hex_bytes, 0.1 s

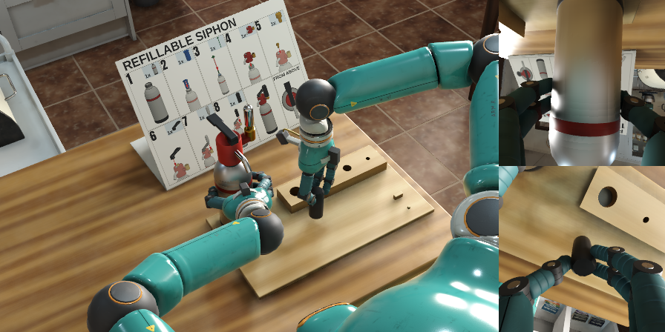R 73 971 886, 1 100 0, 52 0 86, 19, tips 0 -19 145, 12 17 146, -12 18 146. L -83 956 899, -22 44 87, -97 1 -26, 64, tips 0 45 145, 12 -36 147, -12 -36 146. Base. Camera 1916, -4 71 71, 100 6 0

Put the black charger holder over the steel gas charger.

8018027F47FF8027E4F618008008008008008008008008008008008008008008009C4800800800800800800800800800800800800
